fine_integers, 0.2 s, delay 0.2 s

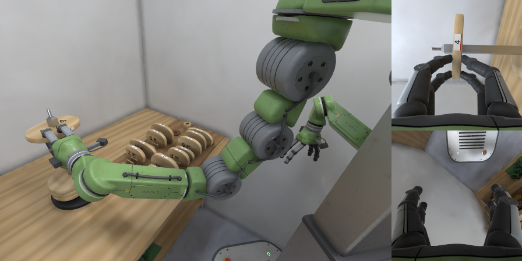R 260 -141 131, 0 0 -100, 0 100 0, 126, tips 18 -74 147, 18 74 147, -18 74 147, -18 -74 147. L 240 780 300, 76 65 -3, -2 -2 -100, 11, tips 18 13 146, 18 -14 146, -18 -14 146, -18 13 145. Base. Camera -273 480 637, 82 -20 -53, -19 -98 8
25972,-14095,13124,10,31414,-10,12610,1842,-7384,14667,1842,7366,14673,-1842,7366,14673,-1842,-7366,14673,23961,77975,30041,-14900,6777,-6649,1119,1837,1344,14606,1842,-1374,14598,-1842,-1444,14560,-1842,1291,14544,0,0,0

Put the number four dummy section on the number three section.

26004,-14097,13118,9,31418,4,12610,1842,-7381,14668,1842,7362,14674,-1842,7362,14674,-1842,-7362,14674,24048,77890,20590,-14885,6771,-6656,0,1837,-1388,13137,1842,2439,12223,-1842,2154,12459,-1842,-2114,12540,5,6,-1
